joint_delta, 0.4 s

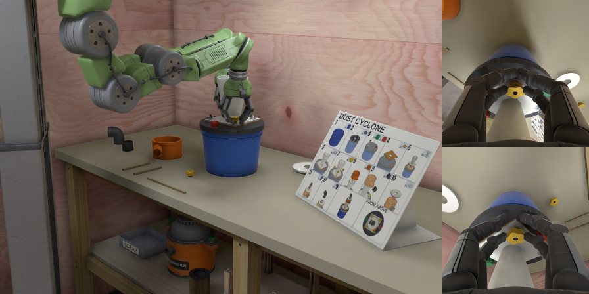R joints -30 23 73 8 52 -120 -106, 545 128 208, 0 21 -98, -100 1 0, 16, tips 18 -17 146, 18 15 146, -18 22 147, -18 -22 147. L joints 19 15 81 10 66 -140 -141, 565 316 206, 0 -21 -98, 100 1 0, 0, tips 18 8 141, 18 -3 139, -18 -20 146, -18 21 146. Torso joints 712. Base. Camera 108 -1577 594, 21 94 -27, 98 -22 0

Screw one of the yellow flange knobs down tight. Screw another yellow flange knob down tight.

R468413604488411560822505t500494501i500506501m500499499r500501499 L475612371507536405247518t500514504i500482506m500500499r500499500 B500500500
